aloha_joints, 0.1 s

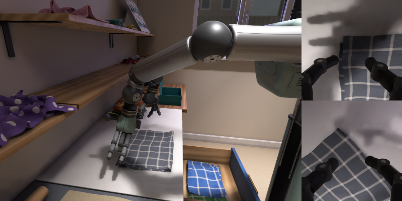R joints 91 14 -112 70 -62 -3 -88, 666 -82 859, 23 1 -97, -53 -83 -14, 41, tips 0 -30 145, 23 102 129, 0 28 146, -23 98 133. L joints 95 22 -124 65 -56 9 -132, 693 221 847, 17 1 -98, 1 -100 -1, 40, tips 0 30 145, 23 -101 130, 0 -28 146, -23 -100 132. Torso joints 744. Base. Camera 467 831 1268, 17 -93 -32, -98 -19 2
[1.652, 0.376, -2.157, 1.127, -0.975, 0.158, -2.301, 0.32, 0.000, 0.030, 0.145, 0.023, -0.101, 0.130, 0.000, -0.028, 0.146, -0.023, -0.100, 0.132, 1.594, 0.237, -1.951, 1.227, -1.087, -0.048, -1.542, 0.32, 0.000, -0.030, 0.145, 0.023, 0.102, 0.129, 0.000, 0.028, 0.146, -0.023, 0.098, 0.133, 0.744, 0.000, 0.000, 0.000]

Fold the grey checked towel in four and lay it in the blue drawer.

[1.658, 0.373, -2.152, 1.137, -0.981, 0.155, -2.293, 0.32, 0.000, 0.030, 0.145, 0.023, -0.103, 0.130, 0.000, -0.028, 0.147, -0.023, -0.103, 0.129, 1.583, 0.273, -1.907, 1.295, -1.118, -0.105, -1.367, 0.33, 0.000, -0.030, 0.145, 0.023, 0.102, 0.129, 0.000, 0.029, 0.146, -0.023, 0.102, 0.129, 0.744, 0.000, 0.000, 0.000]
